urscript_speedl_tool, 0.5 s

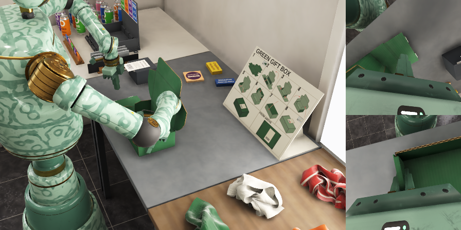R -104 1057 1238, -40 90 -17, -43 -2 90, 9. L -253 985 1576, 8 100 4, 35 -7 93, 0. Base. Camera 1903, 0 59 81, 100 1 0

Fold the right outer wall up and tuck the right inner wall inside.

speedl(in_tool([-0.003, -0.002, 0.003, 0.00, 0.00, 0.00]), a=5) # right
rq_move(255) # right
speedl(in_tool([0.020, 0.033, 0.047, 0.06, 0.06, -0.73]), a=5) # left
rq_move(255) # left
set_base([0.000, 0.000, 0.000])
